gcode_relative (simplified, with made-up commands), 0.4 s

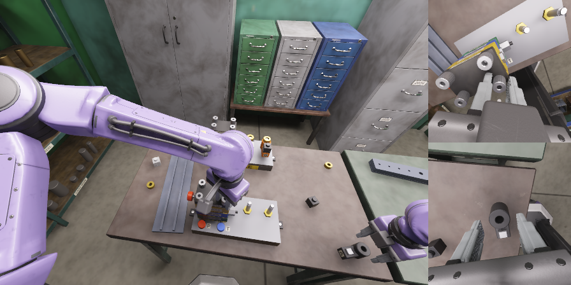R 288 -440 76, 0 0 -100, -98 -20 0, 54. L 343 -7 196, 0 0 -100, -65 -76 0, 26. Base. Camera 129 6 670, 67 5 -74, 8 -100 0

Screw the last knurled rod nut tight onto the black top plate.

T2 G91 G1 X0.3 Y-0.7 Z0.0 A0.2 B-0.3 C47.0 S26.1
